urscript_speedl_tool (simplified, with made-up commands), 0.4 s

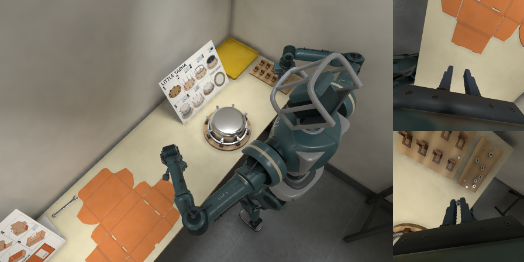R 410 1258 1019, 0 100 1, 100 0 2, 10. L -172 1216 454, -1 100 -1, -85 0 53, 26. Base. Camera 1381, -6 88 48, 100 6 0

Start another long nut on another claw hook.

right: speedl(in_tool([-0.144, -0.159, -0.010, 0.00, 0.00, -2.20]), a=5)
right: rq_move(255)
left: speedl(in_tool([0.000, 0.000, 0.000, 0.00, 0.00, 0.00]), a=5)
left: rq_move(194)
set_base([0.000, 0.000, 0.000])
